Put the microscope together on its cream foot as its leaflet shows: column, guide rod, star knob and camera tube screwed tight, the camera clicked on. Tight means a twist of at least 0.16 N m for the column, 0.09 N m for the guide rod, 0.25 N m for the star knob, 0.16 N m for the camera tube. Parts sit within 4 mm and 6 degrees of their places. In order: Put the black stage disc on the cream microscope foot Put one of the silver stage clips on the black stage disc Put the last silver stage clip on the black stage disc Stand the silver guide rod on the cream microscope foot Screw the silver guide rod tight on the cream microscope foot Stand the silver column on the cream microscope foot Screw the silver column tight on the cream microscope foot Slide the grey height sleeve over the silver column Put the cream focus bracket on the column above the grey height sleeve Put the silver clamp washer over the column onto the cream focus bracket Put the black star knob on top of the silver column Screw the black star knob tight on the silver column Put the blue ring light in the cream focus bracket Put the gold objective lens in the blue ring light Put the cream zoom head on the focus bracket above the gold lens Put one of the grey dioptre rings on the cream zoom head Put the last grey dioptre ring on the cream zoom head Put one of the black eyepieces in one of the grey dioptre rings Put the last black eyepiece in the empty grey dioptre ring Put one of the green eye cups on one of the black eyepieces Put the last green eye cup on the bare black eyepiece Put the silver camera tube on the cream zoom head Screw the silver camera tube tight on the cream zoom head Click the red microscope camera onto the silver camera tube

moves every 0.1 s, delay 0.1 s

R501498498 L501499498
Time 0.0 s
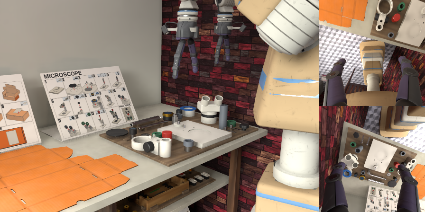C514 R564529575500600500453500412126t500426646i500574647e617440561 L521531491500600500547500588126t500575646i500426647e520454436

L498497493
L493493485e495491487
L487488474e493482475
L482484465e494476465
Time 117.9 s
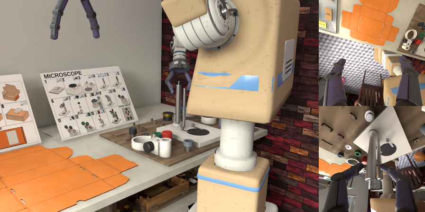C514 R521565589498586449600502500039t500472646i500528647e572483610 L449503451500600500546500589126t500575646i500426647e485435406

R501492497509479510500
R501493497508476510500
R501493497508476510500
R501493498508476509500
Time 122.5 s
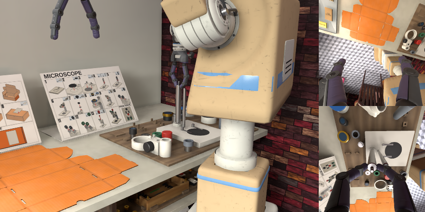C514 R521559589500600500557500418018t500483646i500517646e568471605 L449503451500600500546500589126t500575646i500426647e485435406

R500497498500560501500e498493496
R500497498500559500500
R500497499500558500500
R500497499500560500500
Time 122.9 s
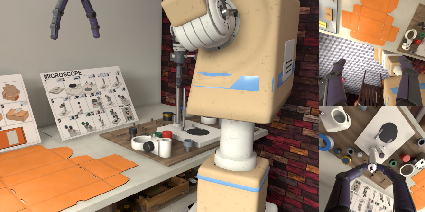C514 R521559588500600500478500402018t500483646i500517646e568470605 L449503451500600500546500589126t500575646i500426647e485435406

R500497499500559501500e498502500
R500497499500559500500e498494497
R500497499500559500500
R500497499500560500500e498499499
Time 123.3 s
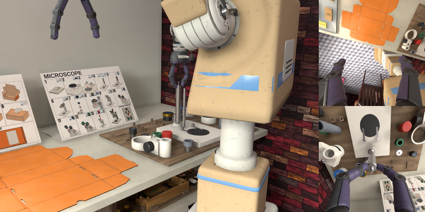C514 R521559588500600500413500451018t500483646i500517646e568471605 L449503451500600500546500589126t500575646i500426647e485435406

R500497499501559501500
R500497499501558501500
R500496499500552500500
R500496500500544500500e499500500
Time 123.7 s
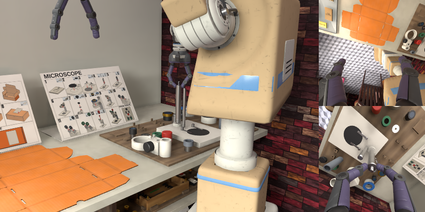C514 R521559588500600501405500530018t500483646i500517646e568472606 L449503451500600500546500589126t500575646i500426647e485435406

R500497500500526500500
hold
hold
hold
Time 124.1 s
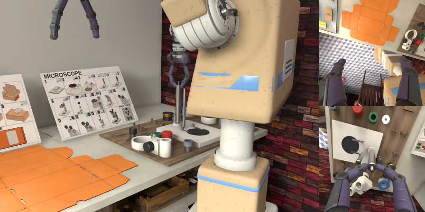C514 R520559588500600500419500558018t500483646i500517646e568472606 L449503451500600500546500589126t500575646i500426647e485435406

Rt500516493i500477490
R501496499t500501500i500499500
Rt500498500i500502500
R501496499t500496500i500504500
Rt500494499i500506499
Rt500494500
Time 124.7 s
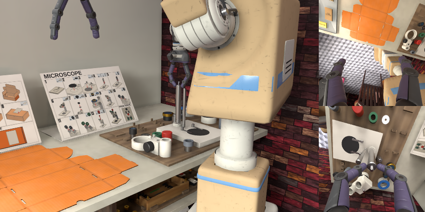C514 R520558588500600500418500558025t500479646i500520646e568472606 L449503451500600500546500589126t500575646i500426647e485435406

Rt500497500i500504500
hold
R501497499
R501494499e500494498
R501493499500492500500e500489496
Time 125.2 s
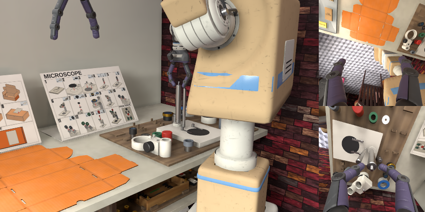C514 R520558588500600500418500558034t500474646i500525646e568472606 L449503451500600500546500589126t500575646i500426647e485435406

R501495499500477500500e499490496
R501497499500462500500e499494497
R500498499500451500500
R501499499500445500500
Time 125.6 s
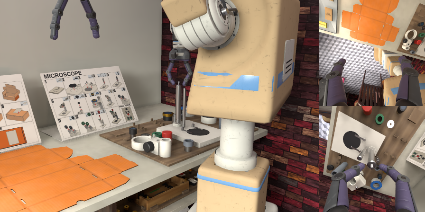C514 R520556588500600500405500532034t500474646i500525646e568468604 L449503451500600500546500589126t500575646i500426647e484435406

R501499499500443500500
R501499499500442500500
R501498499501443500500
R500498499501443500500
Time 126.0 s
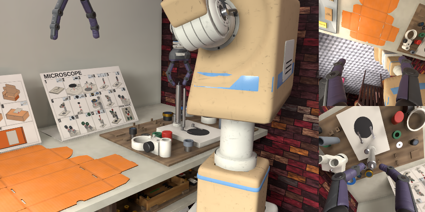C514 R520557588500600500410500456034t500474646i500525646e569468604 L449503451500600500546500589126t500575646i500426647e485435406

R501498499500442500500e497495497
R501499499500443499500
R501499499500443500500
R501499499500442500500
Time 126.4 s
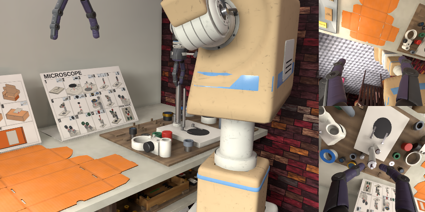C514 R520556588500600500469500405034t500474646i500525646e568466603 L449503451500600500546500589126t500575646i500426647e484435406

R501498499500443500500e498494496
R501498499501443500500
R501498499501443500500
R501499499501443500500e498504501
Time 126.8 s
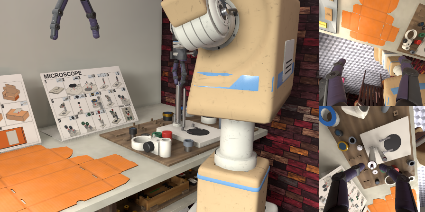C514 R520556588500600500546500411034t500474646i500525646e568464602 L449503451500600500546500589126t500575646i500426647e485435406

R501499499500443500500
R501499499500443500500
R501498499500442500500
R501498499501442500500
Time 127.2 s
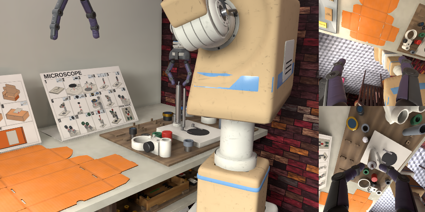C514 R520556588500600500596500471034t500474646i500525646e569465603 L449503451500600500546500589126t500575646i500426647e485435406

R500499499501443500500
R500499499500443500500e497504501
R501499499500444499500
R501498499500444500500
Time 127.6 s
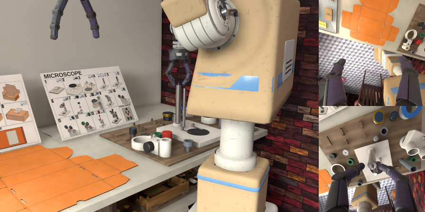C514 R520556588500600500586500550034t500474646i500525646e568465603 L449503451500600500546500589126t500575646i500426647e485435406

R501498499500444500500
R501499499500443500500
R501499499500443500500e498503501
R501498499500447500500
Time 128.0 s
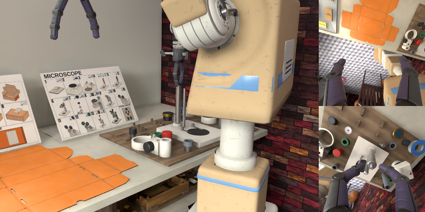C514 R520556588500600500525500597034t500474646i500525646e568465603 L449503451500600500546500589126t500575646i500426647e485435406

R501499499500454500500
R501501499501466500500
R501504499501483500500
R501504499
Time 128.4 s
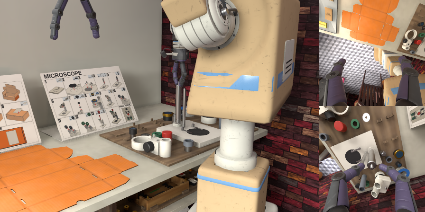C514 R520557588500600500461500592034t500474646i500525646e568465603 L449503451500600500546500589126t500575646i500426647e485435406

hold
hold
hold
R501499499500502500500t500505500i500496500
R501499499500505500500
